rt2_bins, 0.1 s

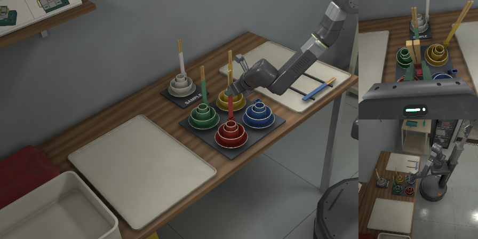R 577 347 194, 70 -14 -70, -20 -98 0, 17. Base. Camera -182 1431 1155, 54 -56 -63, -77 -63 -11

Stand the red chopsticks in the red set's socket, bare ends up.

0 128 128 126 128 128 128 237 128 128 128
